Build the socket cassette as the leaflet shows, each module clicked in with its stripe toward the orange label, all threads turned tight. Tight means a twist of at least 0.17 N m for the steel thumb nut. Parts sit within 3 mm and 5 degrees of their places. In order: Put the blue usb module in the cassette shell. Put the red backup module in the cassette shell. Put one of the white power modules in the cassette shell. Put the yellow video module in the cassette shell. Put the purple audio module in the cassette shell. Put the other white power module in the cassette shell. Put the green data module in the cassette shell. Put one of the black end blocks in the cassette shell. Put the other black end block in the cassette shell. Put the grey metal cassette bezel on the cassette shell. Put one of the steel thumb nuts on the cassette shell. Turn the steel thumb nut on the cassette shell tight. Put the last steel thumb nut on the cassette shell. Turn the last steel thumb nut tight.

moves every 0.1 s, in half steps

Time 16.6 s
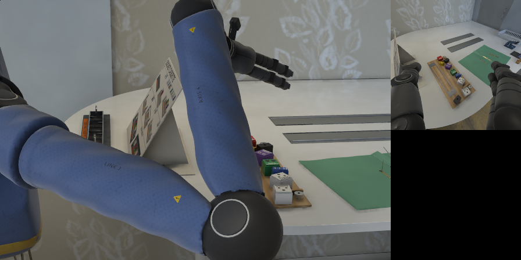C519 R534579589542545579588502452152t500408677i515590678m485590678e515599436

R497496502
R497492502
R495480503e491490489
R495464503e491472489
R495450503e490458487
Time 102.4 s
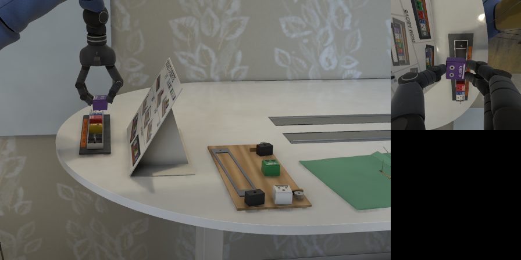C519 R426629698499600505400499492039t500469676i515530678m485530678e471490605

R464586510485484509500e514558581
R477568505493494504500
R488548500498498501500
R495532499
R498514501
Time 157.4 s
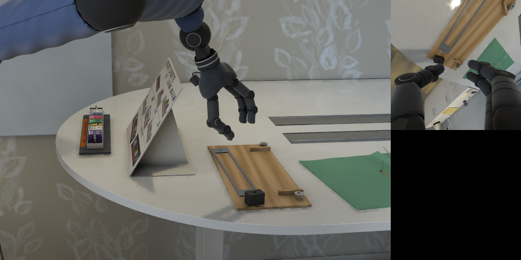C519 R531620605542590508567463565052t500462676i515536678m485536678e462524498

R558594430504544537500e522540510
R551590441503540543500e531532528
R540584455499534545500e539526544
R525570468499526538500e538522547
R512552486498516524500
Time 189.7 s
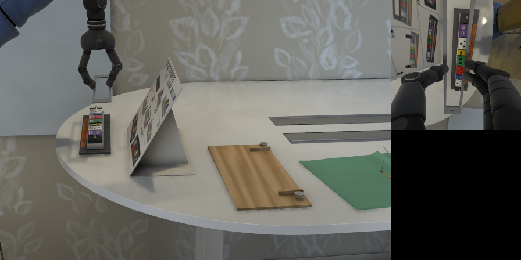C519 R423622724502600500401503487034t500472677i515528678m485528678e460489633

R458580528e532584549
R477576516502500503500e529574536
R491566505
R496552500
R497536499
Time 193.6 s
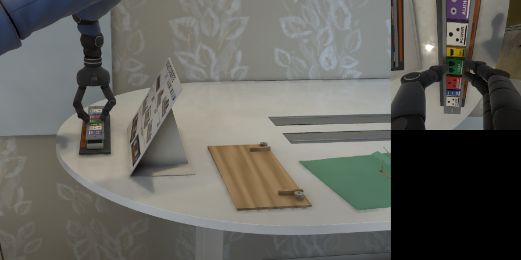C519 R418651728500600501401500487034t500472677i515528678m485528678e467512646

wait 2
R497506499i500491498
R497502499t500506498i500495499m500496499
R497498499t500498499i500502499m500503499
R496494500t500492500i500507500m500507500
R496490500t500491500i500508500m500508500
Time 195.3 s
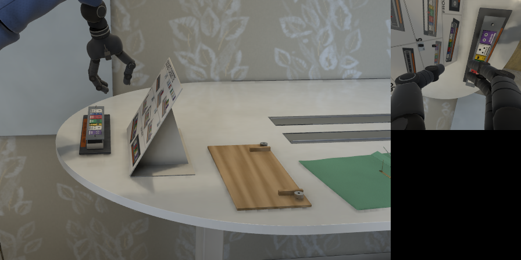C519 R440615708520592533404526486051t500463676i515536678m485535678e472489596

R583420436497496488500e492472374
R587422431491498489500e488474379
R586426429491498489500e484482388
R590428429492498491500e482488392
R590434429490498492500e482492401
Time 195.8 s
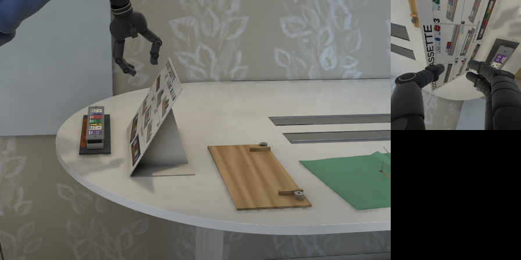C519 R464595689527591531408534481051t500463676i515536678m485535678e467482564

R594440427489498490500e482498408
R596448426489498490500e482502415
R598458422489498490500e485508420
R600466421489496490500e487512428
R600482418488498491500e494520436
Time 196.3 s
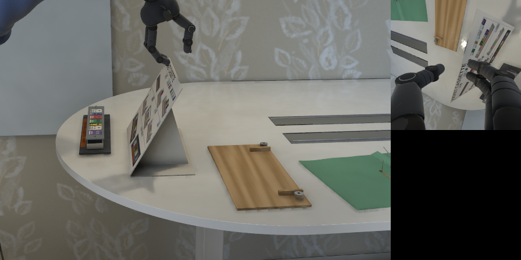C519 R491582668533591524411539475051t500463676i515536678m485535678e462483541

R604496416488498491500e499528440
R603516419489498490500e505536446
R601530423489498490500e509540453
R598544422489498490500e512544458
R594552424489498490500e512546462
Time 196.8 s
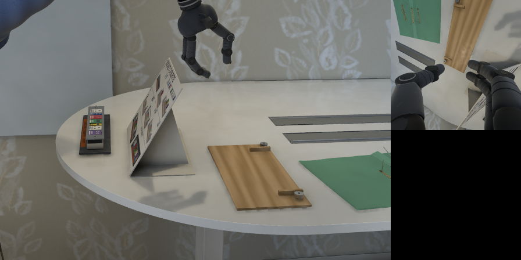C519 R518588645538591517415542469051t500463676i515536678m485535678e463492527

R589560427489498490500e515550467
R587568431490498492500e517552471
R587574431491498494500e519554474
R585578432490496495500e519554477
R584582433489496497500e522554487
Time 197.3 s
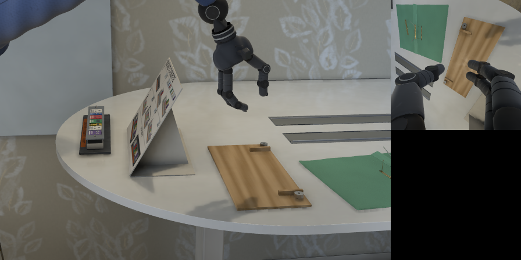C519 R543606625542590510418543462051t500463676i515536678m485535678e466504519

R581584437490496506500e527550502
R580588440487496522500e536542529
R580590443487496536500
R572586449488496542500
R564584455489496544500
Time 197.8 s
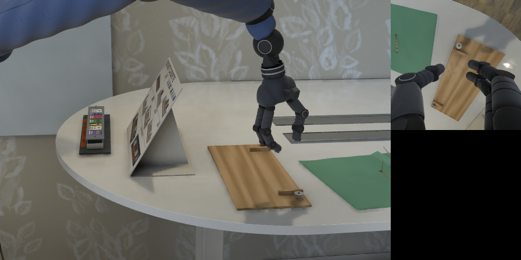C519 R564631608519598502412518455051t500463676i515536678m485535678e476515529

R553580464492498537500
R541580471494498529500
R523568479496500516500
R508550493e524554528
R498528497499500498500e513540506
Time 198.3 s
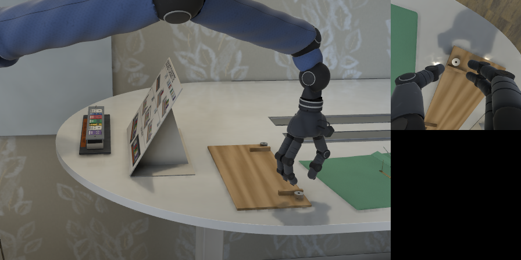C519 R573650601495600498411495454051t500463676i515536678m485535678e487528547

R495512499e509528504
hold
R498498504
hold
hold
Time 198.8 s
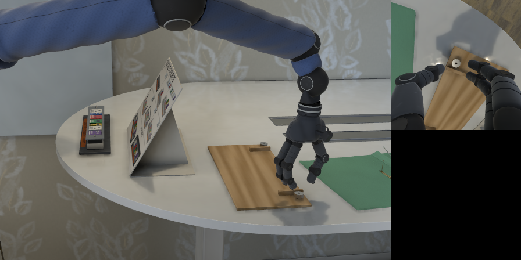C519 R573652601496600498412496453051t500463676i515536678m485535678e487530546

hold
hold
hold
hold
R496494500
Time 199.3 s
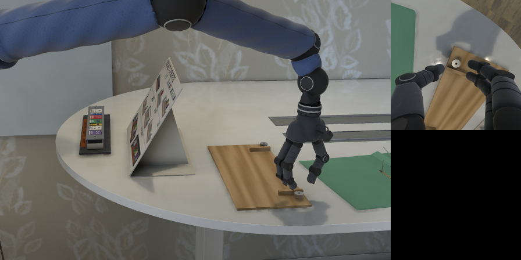C519 R573652601496600498412496453051t500463676i515536678m485535678e487530546

hold
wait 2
R497498499t500505500i500494500m500494500
R497500499t500501500i500499500m500499500
R497506499t500507499i500495499m500495499
R497510499t500503500i500497500m500497500
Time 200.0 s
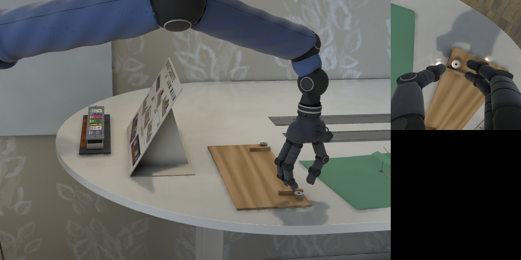C519 R573653601496600498412496453044t500466676i515533678m485532678e487531546

R496512500t500504500i500496500m500496500
R497512502t500503501i500496501m500496501e508528505
R497508502t500504500i500496500m500496500e508532502
Rt500505499e507530500
Rt500515496i500489497m500489497
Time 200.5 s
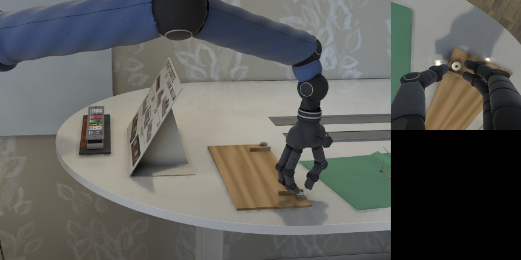C519 R573656601496600498412496453032t500472676i515527678m485527678e488535544

R496498500t500503499i500497499m500497499
Rt500508498i500492498m500492498
Rt500493503i500504502m500505502
hold
R494498501t500493502
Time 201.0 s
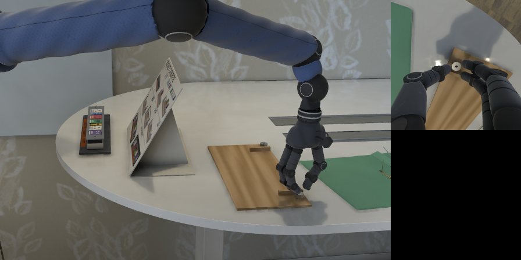C519 R573656601496600498412496453025t500476676i515523678m485524678e488536544

R494502501500498500500
R497512502
R497518502
R497516502
R496510500
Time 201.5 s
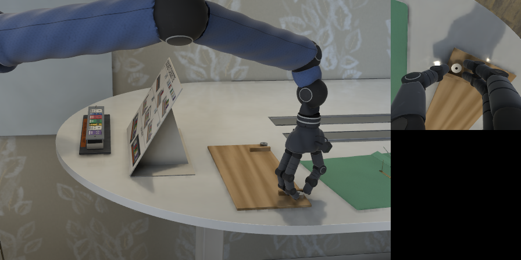C519 R573660601496600498412495453030t500473677i515525678m485526678e489538545

R496504500
hold
hold
Rt500504500i500495500m500495500
Rt500505500
Rt500505500i500494500m500494500
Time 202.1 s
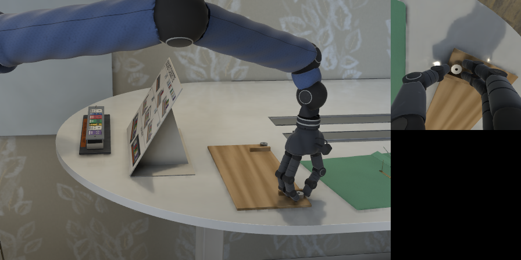C519 R573661601496600498412496453024t500475677i515522678m485523678e489538545

Rt500505500i500495500m500495500
Rt500503499i500498499m500498499
Rt500510496i500494497m500494497
Rt500511496i500493497m500493497
R496498500t500506498i500496499m500497499
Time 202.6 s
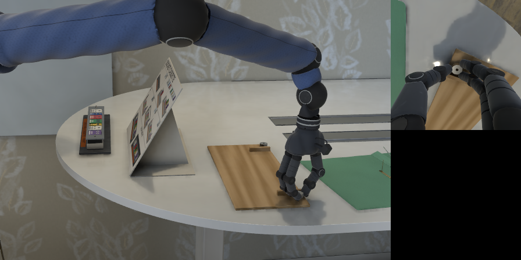C519 R573661601496600498412496453014t500481676i515517677m485517677e489538545

Rt500507497i500493498m500494498
R498498501t500509497i500492497m500493498
hold
R497492502t500510497i500490497m500492498
R496484500t500509497
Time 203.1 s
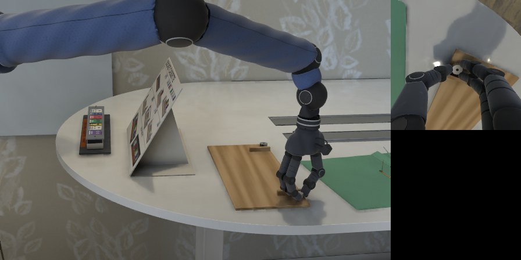C519 R573661601496600498412496453013t500481676i515517677m485517677e489538545

R492460502501498497500i500491497
R485436507500494493500t500508497i500492497m500494498
R464412517500486481500t500507497i500493498m500495498e472450449
R440402529501476471500t500506498i500494498m500496499
R424398537500464461500e451458403
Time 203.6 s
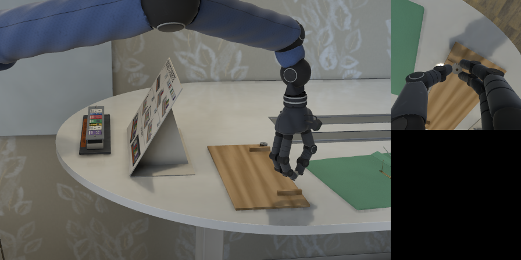C519 R567645604509600499418507444014t500481676i515517678m485516677e482527532

R419404540498454454500t500508497m500495498e450470406
R415410544494446455500i500493498m500494498e453470423
R409410550488442461500t500510496i500492497m500493497e459462448
R405408555482438474500t500509497m500493498e467454473
R403410556477438486500e475448497
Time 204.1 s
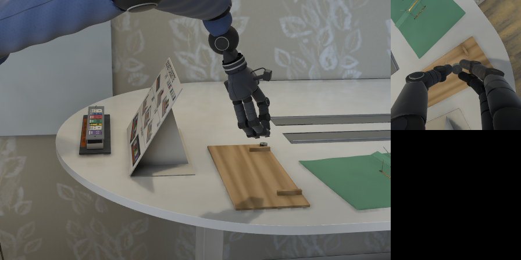C519 R545620617544590505461524411013t500481676i515517678m485516677e470516515

R401410557475438494500e477442509
R398412555474438499500
R399416554474440499500
R399418557474440499500t500508497i500493498m500495498
R395422559474438499500e477440528
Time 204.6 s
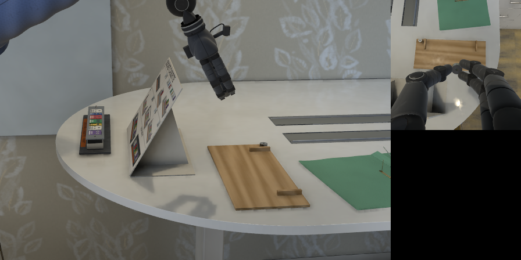C519 R519598632545589510517502402013t500481676i515517677m485516677e464499520

R390428562476436498500t500507497e474438530
R387442564478438499500t500507498e477446532
R381456567478438499500i500494498e485454537
R381478567478436499500e491462543
R381502570480436498500m500496499e499472549
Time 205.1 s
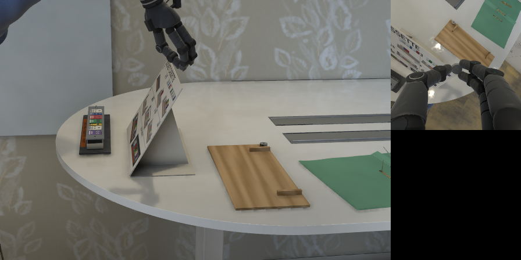C519 R490585649541590516568482429014t500480676i515517678m485516677e458483531

R381526570481436500500t500507498e509482558
R383544566481436500500t500506498i500495498m500497499e518490564
R385556565480434502500e524496574
R389564564480434505500t500505498i500496499m500497499e528504586
R392568565477434509500t500504498e531510598
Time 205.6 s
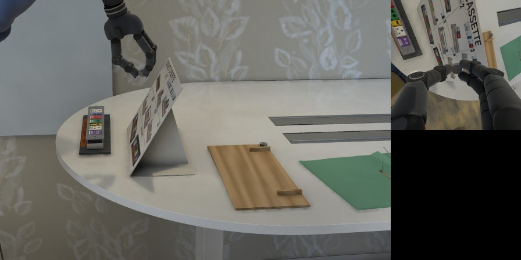C519 R460597666531593521595472483014t500480677i515517678m485517678e461478553

R394572564473434514500e534518610
R397576562471438518500m500498499e534524622
R402580562471444522500t500505498m500497499e530532634
R407586559473456521500t500507498i500495498m500496498
R414588554480470517500i500494498
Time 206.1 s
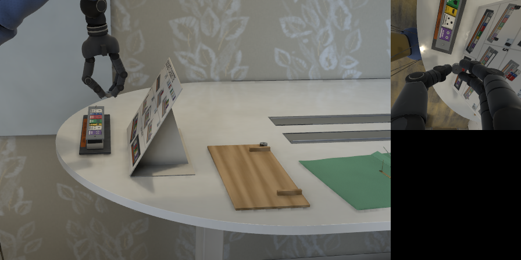C519 R434618682509599507591489539014t500480676i515517678m485517678e468482590

R432590541488484512500m500495498
R450588526e522560587
R471580513e520556560
R487568506501500502500e521552539
R495550503
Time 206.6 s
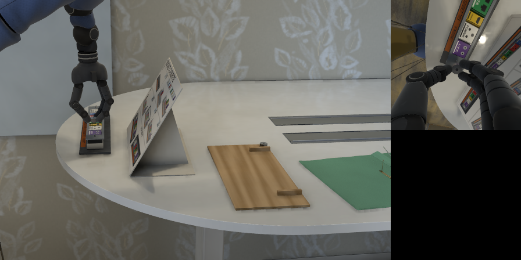C519 R423640688504600502589496546014t500480676i515517678m485516677e473496613

R497534502
R497518502t500506498m500496499
R497508502t500504499i500496499m500498500
R497502502
hold
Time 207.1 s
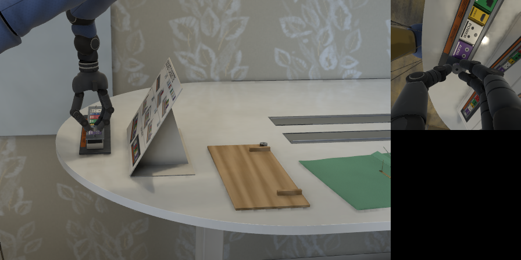C519 R423646688503600502589496546014t500480677i515517678m485517678e475500616

hold
Rt500503499i500497499m500498499
Rt500502499
Rm500499499
R498500501
Rt500503499
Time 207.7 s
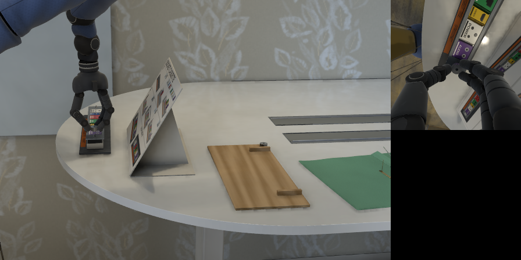C519 R423646688504600502589496546015t500480677i515517678m485517677e475500615

Rt500504499m500498500
Rt500505498i500496498m500497499
Ri500495498
Rm500497499
R496498500501500497500
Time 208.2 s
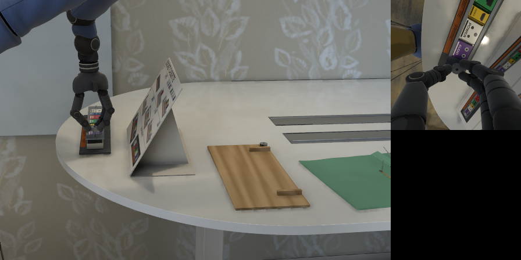C519 R423646688504600502589496546014t500480676i515517678m485517677e475501615

R496502500m500497499
R496504500t500505498i500495498
R497506502
R498506501m500496499
R498504501t500506498
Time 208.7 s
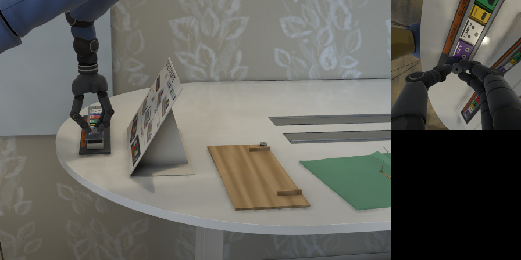C519 R423648688505600502589495546014t500480676i515517678m485517677e475502617

R497504502i500494498
R496506500
R496508500
R497506502
R497502502
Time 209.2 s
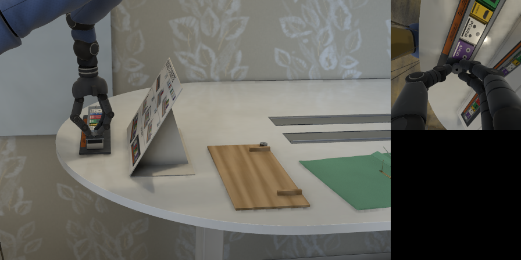C519 R423650688505600502589495546014t500480676i515517678m485516678e476503618

hold
Rt500507498m500496499
Rt500506498i500495498m500497499
R497498502500504500500
R497498502500518500500
R497498502500534500500t500505499
R497498502500558500500e500506504
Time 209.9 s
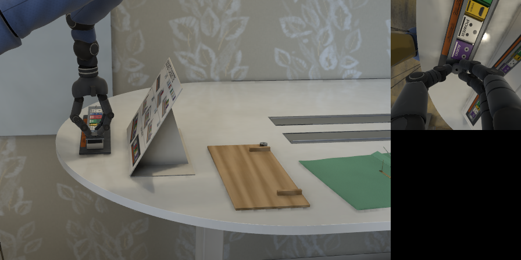C519 R423650688505600502594495534014t500480676i515517678m485517678e476504618

R495500503500578500500
R496500505500590500500t500506498i500494498m500496499
R498498504500596500500e505518504
R498498504499598498500t500505498i500495498
R498500504499600498500t500504498i500496499m500497499
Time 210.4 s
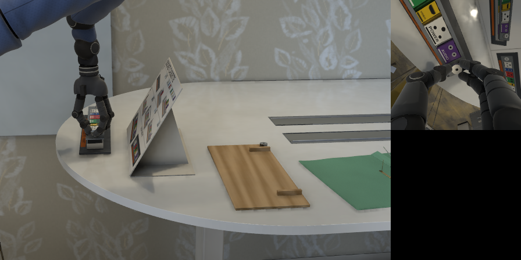C519 R423650689504600498589495455014t500480677i515517678m485516678e476507620

R498500504500600500500e511520496
R499498503500600500500
R498498501500600500500t500505498i500494498m500496498
R497498502500600500500t500507498m500495498e516522483
R499498503500600500500i500493498
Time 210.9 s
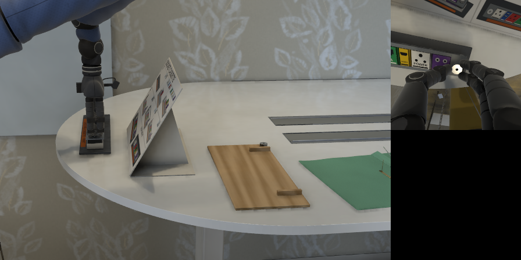C519 R423650689500600495518495402014t500480676i515517678m485516677e480512618

R499498503499600498500t500508498
R498498501499600498500e518526480
R498498501500600500500t500507498
R498498501500600500500t500505498i500495498m500497499e518526473
R497498499500600500500t500504498i500496498m500498499
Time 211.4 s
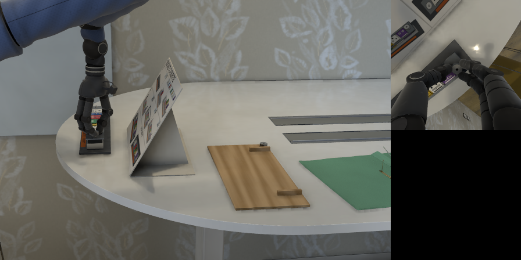C519 R424650689496600497432495427013t500481677i515517678m485516677e483518613

R497498499500600500500t500503499m500499500e515524475
R497498499500598500500
R497498499500596500500t500506498i500495498m500497499
R497498499500596500500t500507498e513522476
R496498500500594500500
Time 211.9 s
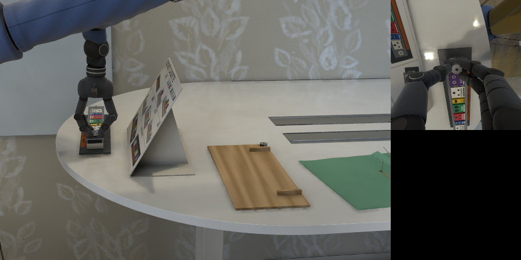C519 R424650689495600501400495508014t500480677i515517677m485516677e487524608

R496498500500596500500t500506498e509516483
R496498500500596500500
R496498500500596500500t500505498m500498500e507514489
R496498500500594500500i500496499
R494498501500592500500e506510494
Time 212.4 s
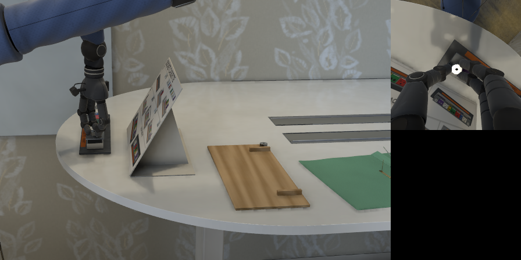C519 R424650688498600504443495582014t500480677i515517677m485516678e488527606

R494498501501592502500
R494498501500592500500m500499499
R496498500500590500500t500505498i500497499e500506504
R494498501500580500500
R494498501500566500500t500506498
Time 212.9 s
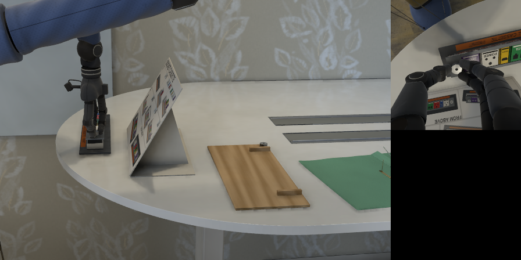C519 R423650688501600505521495598014t500479677i515516678m485516677e488528608

R497498502500540500500t500507497i500496498m500497499
R497498502500514500500t500508497i500495498m500496499
Ri500494498
Rt500509497m500496499
Rt500507498i500495498
R497496502500494500500t500502499i500498499m500499499
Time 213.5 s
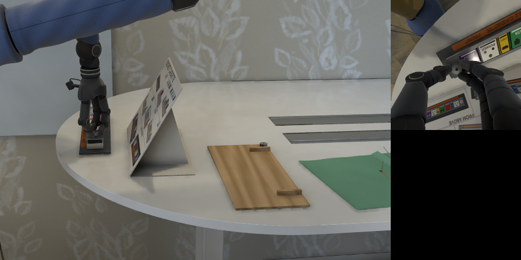C519 R423650688502600505538495592014t500480676i515516678m485516677e488529609

R497494502500484500500t500499500i500501500m500501500
R497494502500464500500t500498500i500502500m500503500e500494488
R497494502500440500500t500497500i500503500m500504500
R498496501499422498500t500497500i500504500m500504500
R498498501499412498500t500497500e503498486
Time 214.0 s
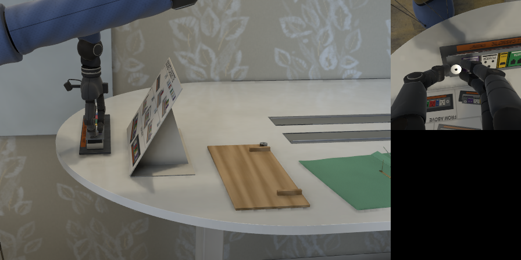C519 R423650688500600505497495600021t500476677i515520678m485520677e488528607

R499498503500408500500t500499500i500503500m500503500
R499498503500408500500i500503500m500503500e500494488
R500498500499408498500
R498498501499406498500
R498498504500408500500e496490500
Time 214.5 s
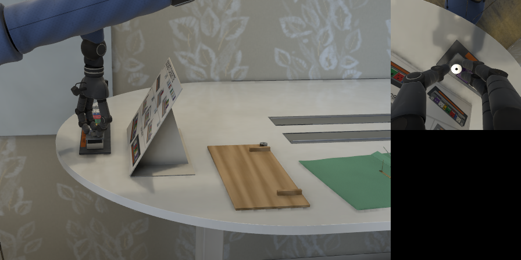C519 R424650688497600503423496563026t500475677i515523678m485523677e488526606

R498498504500406500500m500501501
R497498502499404498500
R497498502499402498500e493486511
R498498504499404498500
R496498505500402500500e492482510
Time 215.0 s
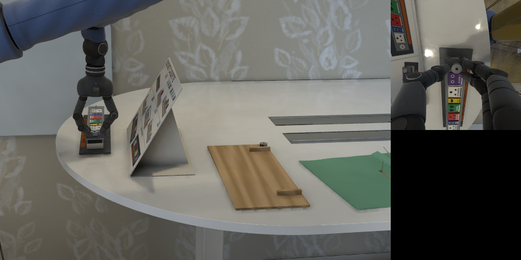C519 R424650689496600499402496480027t500475677i515524678m485524678e486521610

R495498503500404500500
R497498502502402499500
R497498502502400499500e490482511
R494498501502398499500
R494496501502400499500e489480509
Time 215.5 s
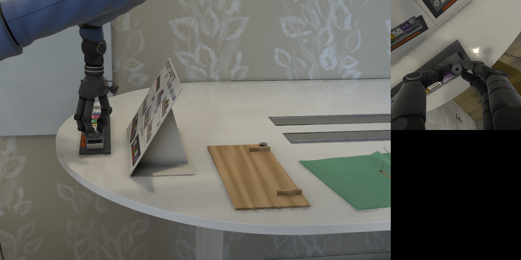C519 R423650689498600497456497410027t500475677i515524678m485524678e483516614

R494498501500398500500
R494498501500398500500
R496498500502400499500e492484502
R497498499502402499500
R495498499500402500500e493482500
